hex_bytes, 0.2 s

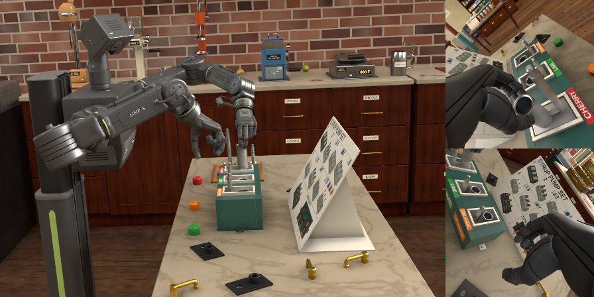R -59 396 1494, 0 100 1, 86 0 50, 41, tips 13 12 105, 20 66 106, 5 66 105, -8 34 55, -18 32 50. L 38 471 1862, -6 100 -8, -11 7 99, 27, tips 13 -20 104, 20 -60 105, 5 -58 105, -9 -36 47, -18 -35 43. Base. Camera 1448, -1 25 97, 100 5 0

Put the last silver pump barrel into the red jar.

8008008008008008007B0800800800800800800800800800800800800800800800800800800800800800DA0800800800800800800800800800800800800800800800800800800
